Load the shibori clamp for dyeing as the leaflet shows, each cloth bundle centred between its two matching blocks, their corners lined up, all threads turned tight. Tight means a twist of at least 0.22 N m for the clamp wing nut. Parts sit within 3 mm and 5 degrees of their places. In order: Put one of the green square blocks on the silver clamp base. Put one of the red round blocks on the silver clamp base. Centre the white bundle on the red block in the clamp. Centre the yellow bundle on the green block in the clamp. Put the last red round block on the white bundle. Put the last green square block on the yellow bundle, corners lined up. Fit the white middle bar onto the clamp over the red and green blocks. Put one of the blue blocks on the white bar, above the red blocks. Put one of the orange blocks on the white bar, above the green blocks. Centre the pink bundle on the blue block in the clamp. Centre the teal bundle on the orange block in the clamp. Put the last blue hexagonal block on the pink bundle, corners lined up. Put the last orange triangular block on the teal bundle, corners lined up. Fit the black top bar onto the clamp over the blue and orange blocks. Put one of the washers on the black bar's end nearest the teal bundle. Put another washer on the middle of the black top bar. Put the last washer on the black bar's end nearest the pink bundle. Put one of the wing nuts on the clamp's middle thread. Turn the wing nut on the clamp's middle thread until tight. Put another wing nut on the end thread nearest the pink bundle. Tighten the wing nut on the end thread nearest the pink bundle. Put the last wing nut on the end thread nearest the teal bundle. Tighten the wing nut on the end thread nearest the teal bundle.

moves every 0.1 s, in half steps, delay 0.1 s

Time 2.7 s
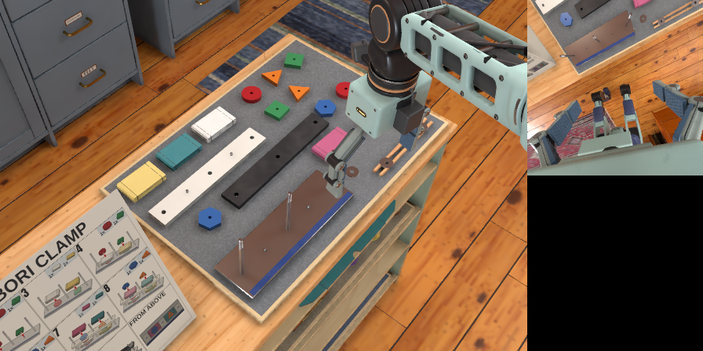C552 R544684396501600500579500561138e576596316

hold
B501498501
B504494503
B508489506
B513484510
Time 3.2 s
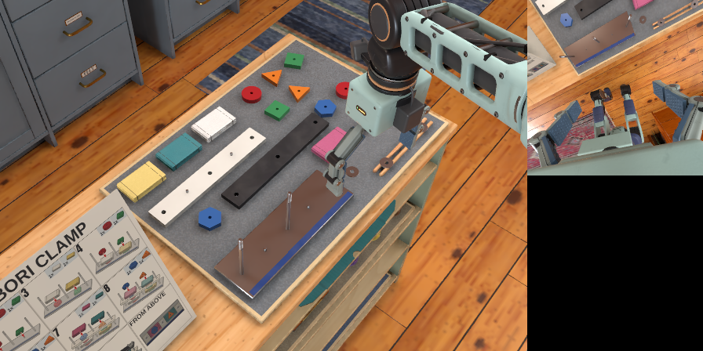C552 R544684398501600500579500561138e576596317

B517478513
B520474515
B522471517
B524468519
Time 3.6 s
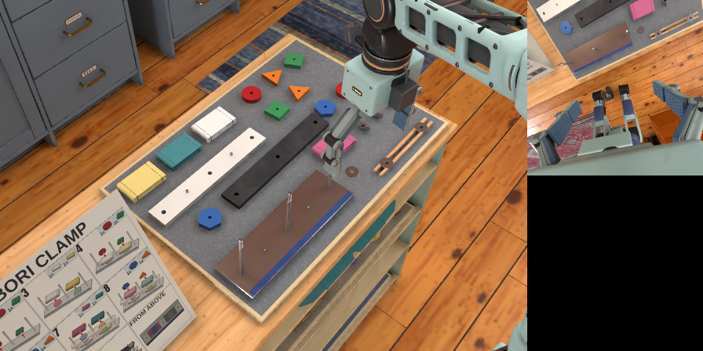C552 R543684408501600500576500564138e578596328

B526466520
B527464521
B527464521
B526465521
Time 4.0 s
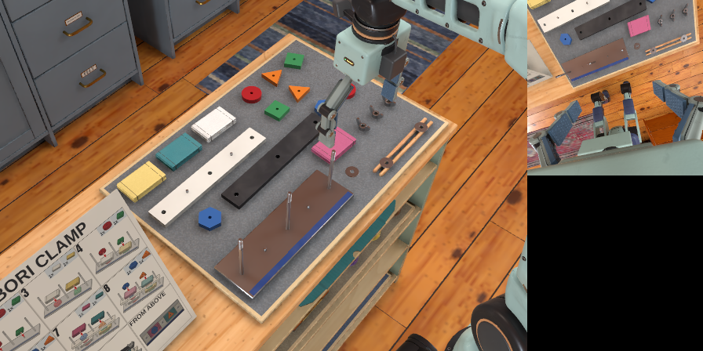C552 R541684424501600500572500569138e581596345

B526467520
B524468519
B522472516
B518476514
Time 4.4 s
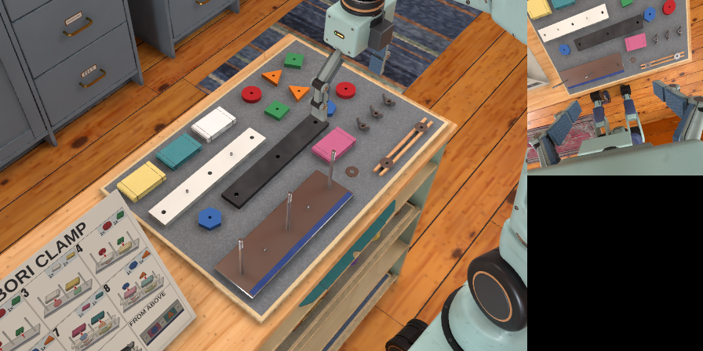C552 R538684438501600500568500573138e583596362

B515480512
B511485509
B507491505
hold
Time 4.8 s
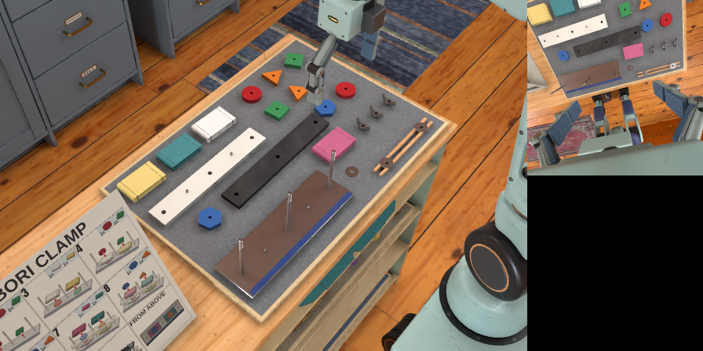C552 R537684446501600500566500575138e583596373

hold
hold
hold
hold
R499476504500504500460
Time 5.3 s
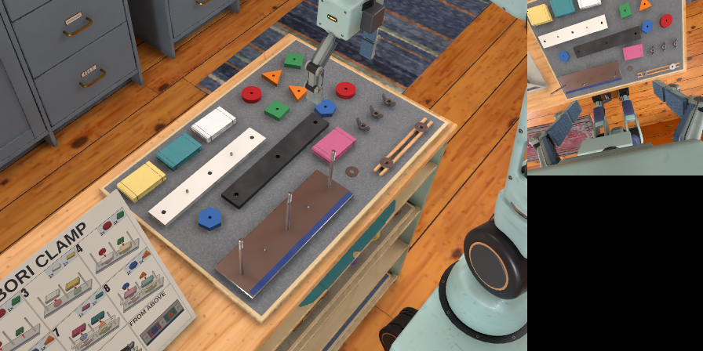C552 R536684446501600500566500575138e583596374

R494460513500510500460
R481490543500532500460
R467536572500554500460
R460562588498564499460
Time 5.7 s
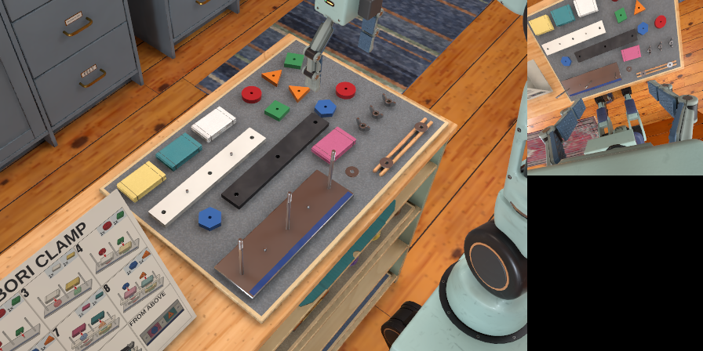C552 R535679450500600500574500568119e581596377

R462566587500564500460
R463566585502564501465
R462566581502562501500
R461566583502562501500
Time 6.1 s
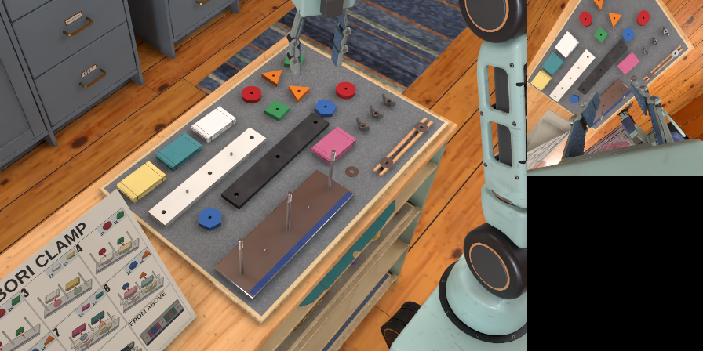C552 R527693469501600499597499526061e570604396

R463566583502562501500
R464566581502562501500
R464570579503562503500
R466580575504556501500
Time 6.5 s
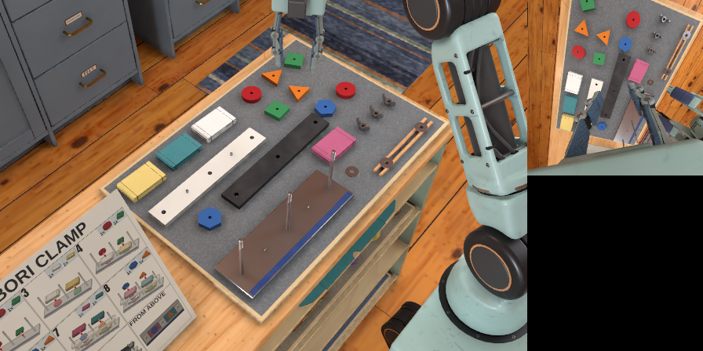C552 R519707486501600498598498480055e559617412

R471588564502548501500
R478594548502536501500
R486598535504526501500
R489602522503516503500
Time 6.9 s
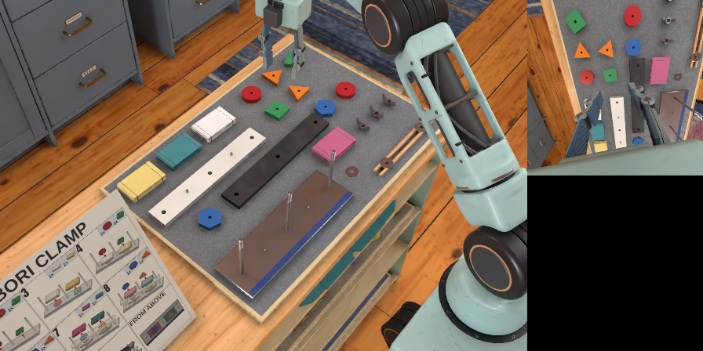C552 R513725500501600498585498447055e550634424

R495602511
R499588504502502501500
R500566500
R500536500
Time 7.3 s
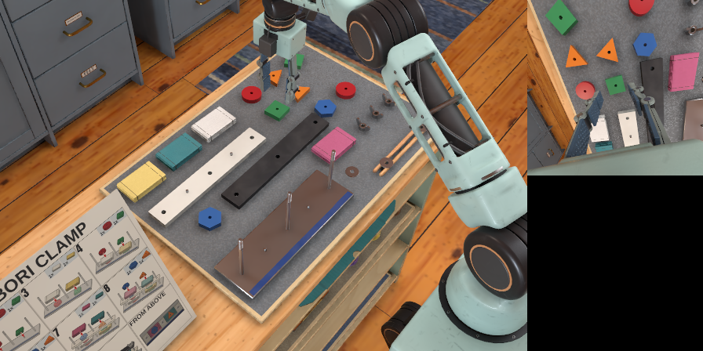C552 R512746503501600499580499440055e547645430

hold
hold
hold
R499514498
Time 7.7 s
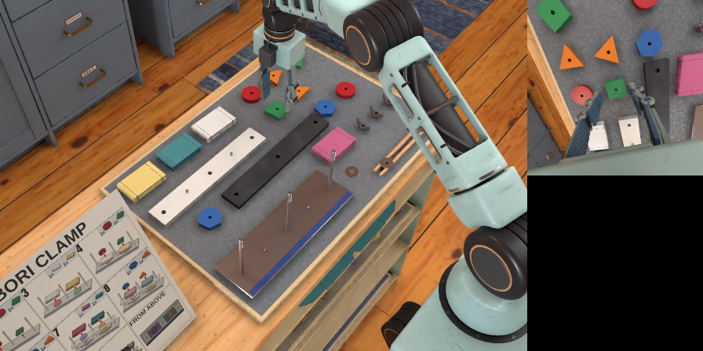C552 R512751503501600499580499440055e546646430

R499528496
R501536496
R500530500
R500520500
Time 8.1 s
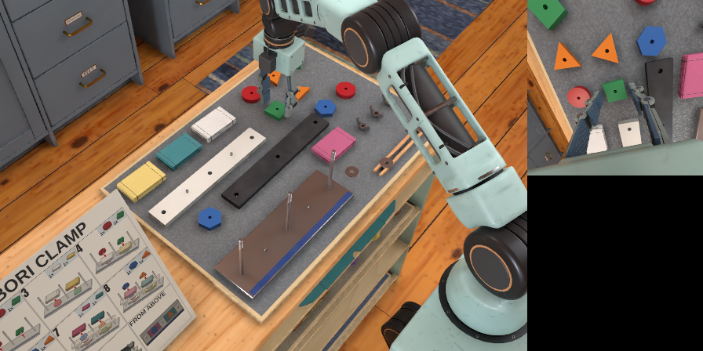C552 R512756502501600499580499441055e546648431

hold
hold
hold
R500500500500498500460
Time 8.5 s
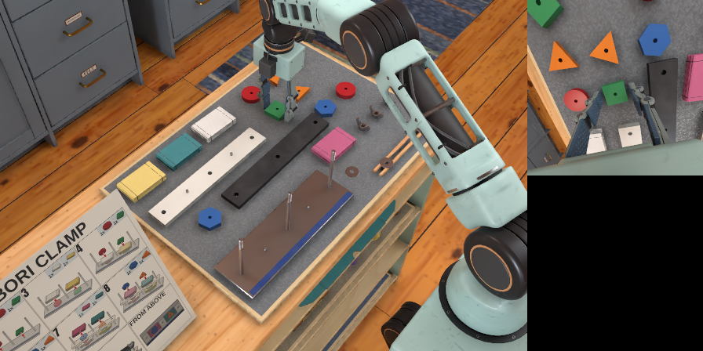C552 R512758502501600500580499441055e545649431

R500500500500498500460
R500498500500500500460
R500498500500502500460
R500500500500500500490
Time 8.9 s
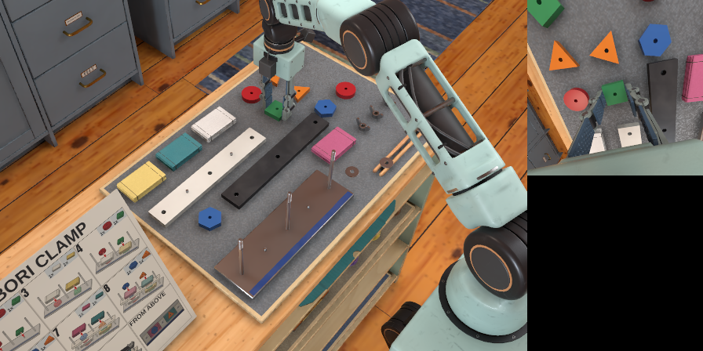C552 R512758502501600500581499441041e545649431

R500500500500500500490
R500496500500500500490
R500472500
R501442498
R503414488
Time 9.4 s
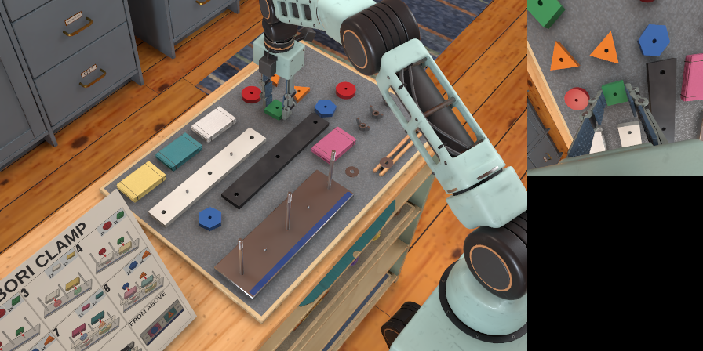C552 R512756502500600500581499441041e546648431

R506404473
R512412445500502500500
R517430422498504499500
R520454404
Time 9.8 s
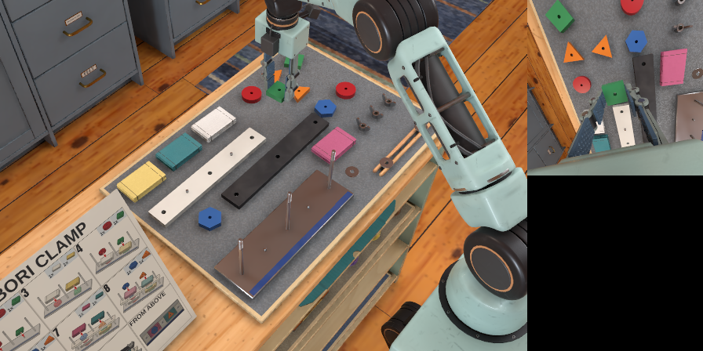C552 R513737496500600500580500440041e549633422

R522472396499504498500
R523480392499504498500
R524482390498504499500
R525486393
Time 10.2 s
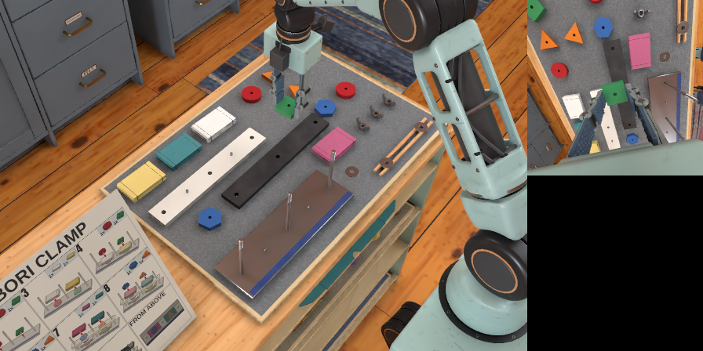C552 R517729474500600501579500438041e554615406

R525486393496504499500
R523488392
R522498394499504498500
R520526404
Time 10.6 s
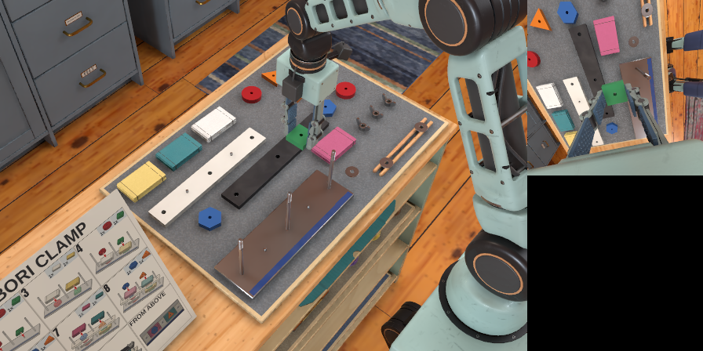C552 R523726451500600500577500436041e562604391

R516554417498502499500
R511580447
R506594473
R501586490
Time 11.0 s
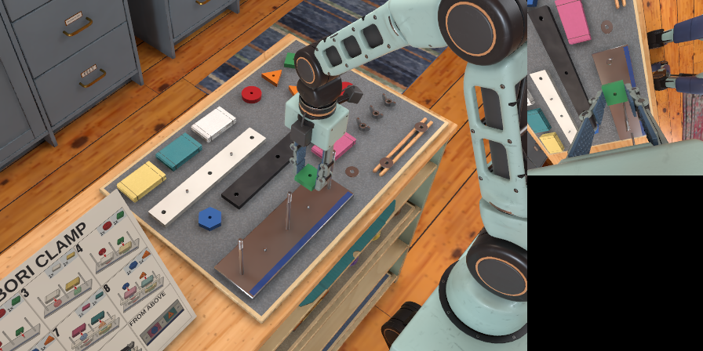C552 R526737433500600500576500435041e563602385

R501564496
R500534500
hold
R502500501500502500500
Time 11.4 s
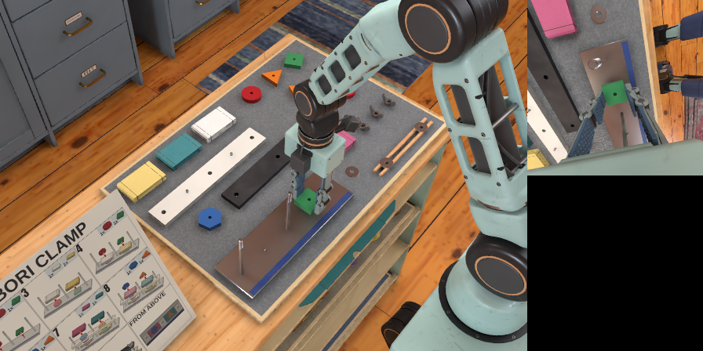C552 R526751432501600499576499435041e555608392

hold
hold
R500508500
R500516500500498500500
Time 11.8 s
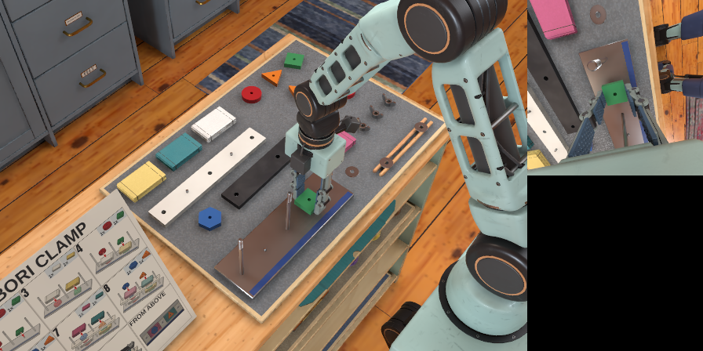C552 R527751432500600499575499434041e555608392

R500520500
R502518501
R502512499
R500504500
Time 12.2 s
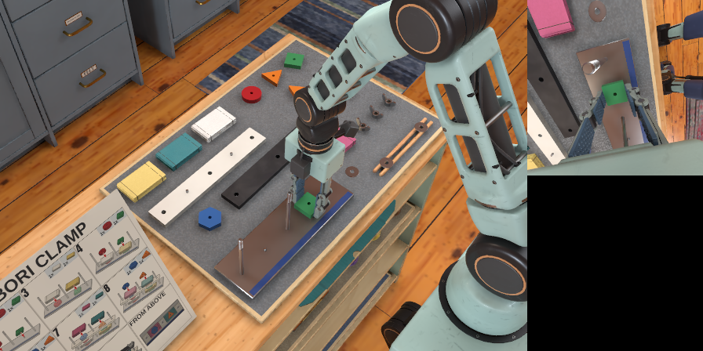C552 R527755432501600499576499435041e553610395

hold
hold
R500502500500500500521
hold
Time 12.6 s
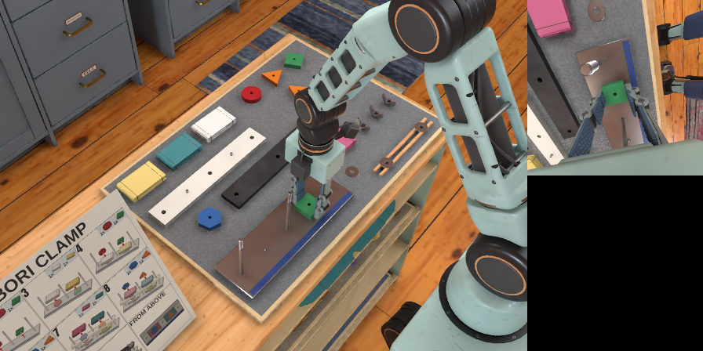C552 R527755432500600499576499435041e553610395

hold
hold
hold
hold
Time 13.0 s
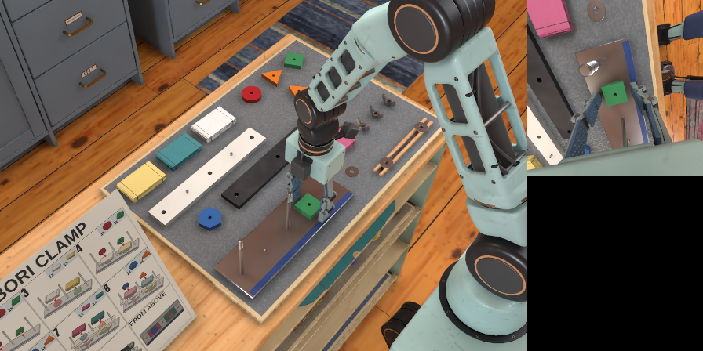C552 R527755432501600499576499435062e553610395

R500486500
R500458500
R500428500
R500402500
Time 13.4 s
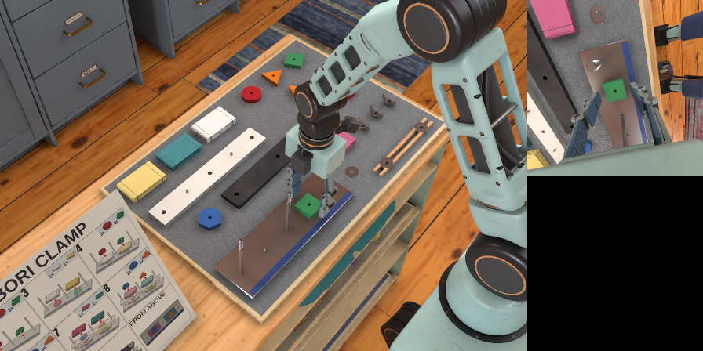C552 R527749432500600500576499435062e555608392

R501392504
R504390514
R510406536
R518428568
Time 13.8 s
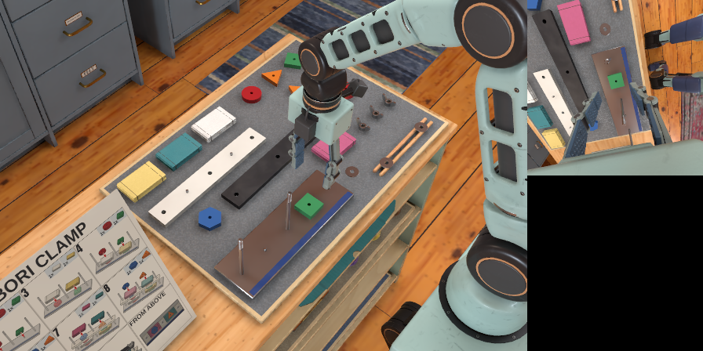C552 R527726434500600500576500435062e567600381

R526464591498498499500
R532494605
R533514608501498498500e480526567
R531522607
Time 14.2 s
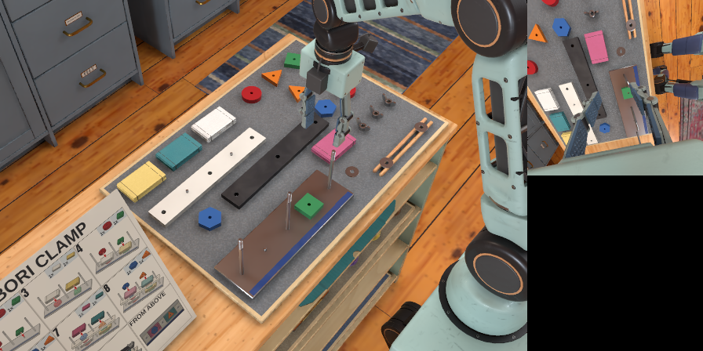C552 R533720454500600499577499436062e568601387

R531524607502498501500
R531524607
R532524605502498501500
R533524608
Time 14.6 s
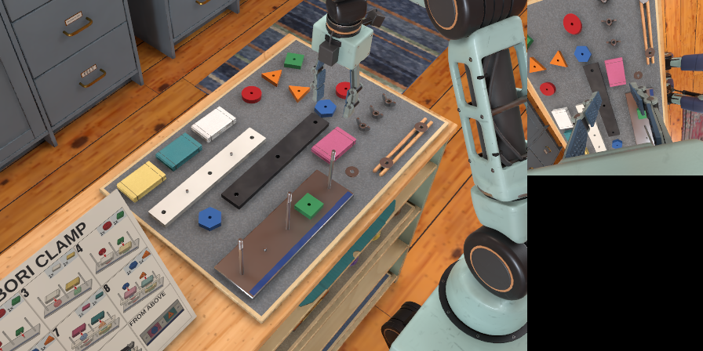C552 R540725476501600499578499437062e564609403

R532524605502498501500
R530524605
R530528605502498501500
R531536603
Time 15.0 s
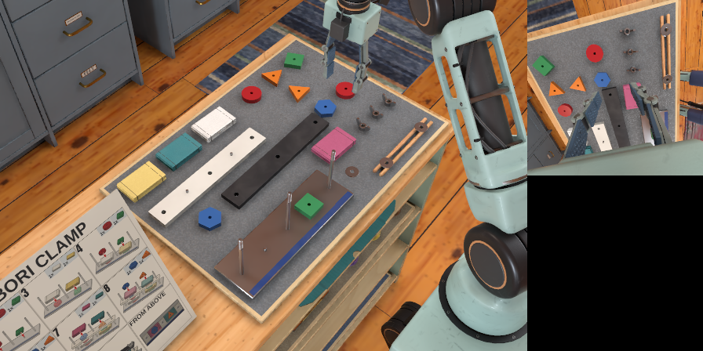C552 R547730499501600498578499438062e563622420

R527550593
R522570575504498499500
R515578550
R505572524
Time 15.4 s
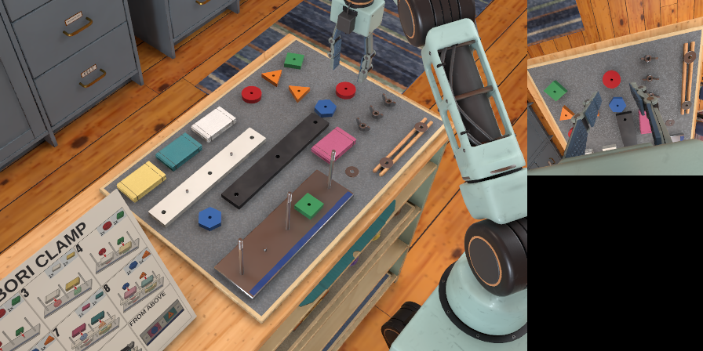C552 R553743517501600498579498439062e565640436

R502552509502500501500
hold
R498502499
hold
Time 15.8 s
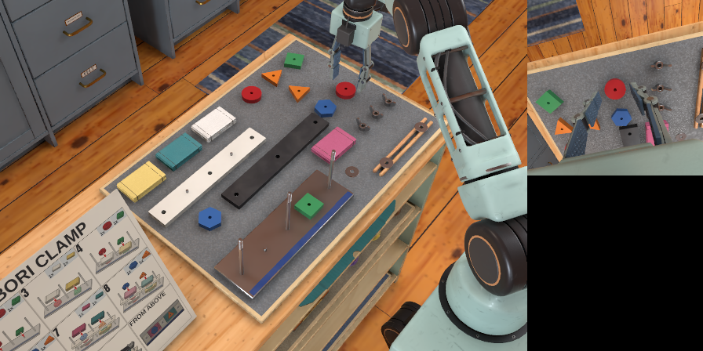C552 R553751519501600499579499439062e565647440

hold
hold
R500514500
R500530500
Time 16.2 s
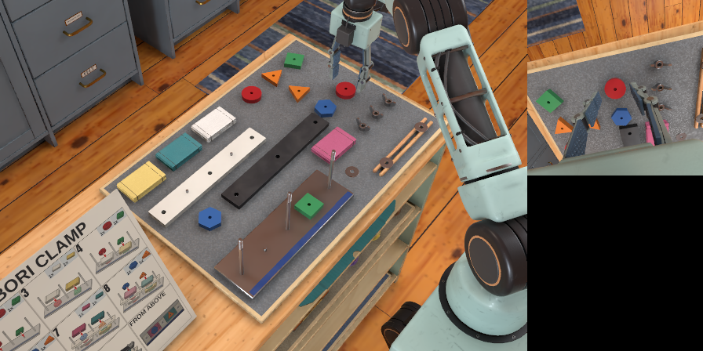C552 R553751519501600499579499439062e565647439

R500538500
R500532500
R500518500
hold
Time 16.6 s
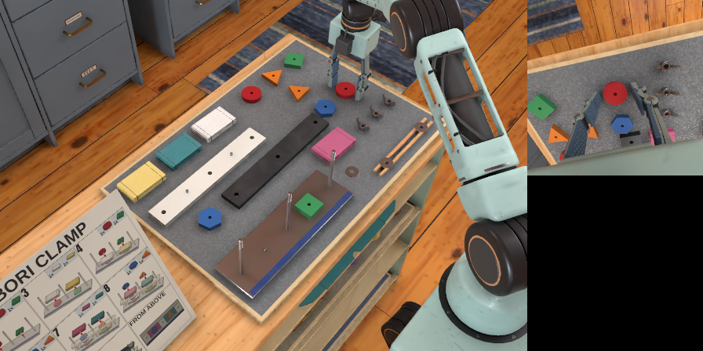C552 R553758519501600499579499439062e564650441

hold
R500500500500500500460
R500500500500500500460
R500500500500500500460
R501500498500500500460
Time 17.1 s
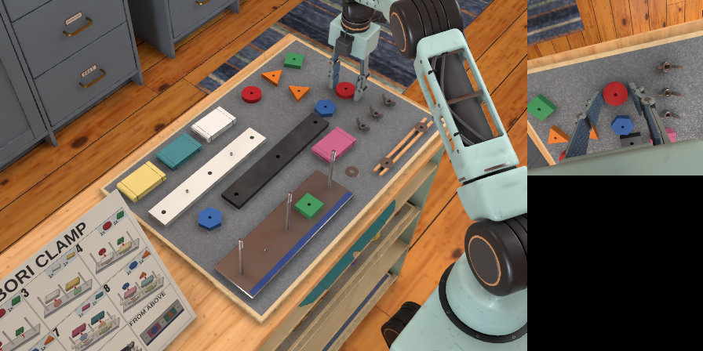C552 R553758519501600500579499439050e564650441

R501502498500500500490
R500502500500500500490
R500496500500500500490
R500472500
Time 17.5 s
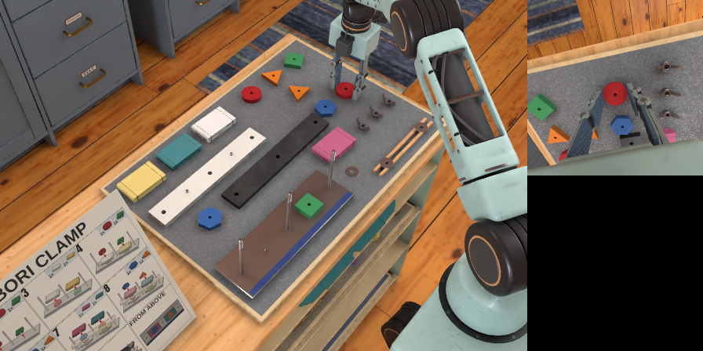C552 R553758519501600500579499439046e564650441

R499442498
R495416488
R489404474
R479410450498502499500
